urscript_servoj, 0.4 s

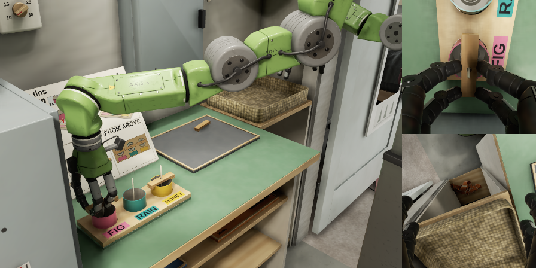R joints -8 -40 93 56 126 140 55, 426 -151 209, 0 0 -100, 20 98 0, 126, tips 18 -74 147, 18 74 147, -18 74 147, -18 -74 147. L joints 66 15 47 24 33 -104 -23, 289 662 77, 0 -1 -100, -98 -18 1, 14, tips 18 15 146, 18 -15 146, -18 -15 146, -18 15 146. Torso joints 810. Base. Camera -443 909 624, 72 -53 -45, -59 -81 1
servoj([-0.1347, -0.6988, 1.6181, 0.9811, 2.2024, 2.4375, 0.9671]) # right
rq_move(0) # right
set_thumb([0.018, -0.074, 0.147]) # right
set_index([0.018, 0.074, 0.147]) # right
set_middle([-0.018, 0.074, 0.147]) # right
set_ring([-0.018, -0.074, 0.147]) # right
servoj([1.1481, 0.2698, 0.8116, 0.4133, 0.5713, -1.8182, -0.3959]) # left
rq_move(226) # left
set_thumb([0.018, 0.015, 0.146]) # left
set_index([0.018, -0.015, 0.146]) # left
set_middle([-0.018, -0.015, 0.146]) # left
set_ring([-0.018, 0.015, 0.146]) # left
set_torso([0.810])
set_base([0.000, 0.000, 0.0000])

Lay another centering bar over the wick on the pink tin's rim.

servoj([1.1486, 0.3025, 0.7464, 0.4018, 0.5445, -1.7596, -0.4225]) # left
rq_move(231) # left
set_index([0.018, -0.015, 0.147]) # left
set_ring([-0.018, 0.014, 0.146]) # left
set_base([0.000, 0.000, -0.0001])
